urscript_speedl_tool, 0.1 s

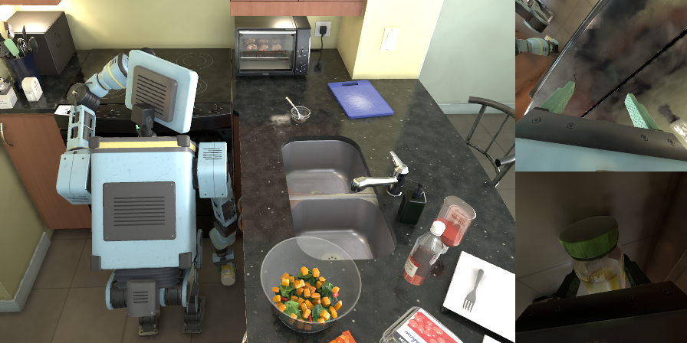R -119 1804 1211, 23 92 -33, 97 -20 11, 69. L -420 908 1475, 0 99 16, -58 -13 80, 92. Camera 1865, 1 66 75, 100 -2 0

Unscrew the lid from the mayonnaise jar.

speedl(in_tool([0.031, -0.062, -0.073, 0.18, -0.34, 0.46]), a=5) # right
rq_move(118) # right
speedl(in_tool([0.000, 0.000, 0.000, 0.00, 0.00, 0.00]), a=5) # left
rq_move(42) # left
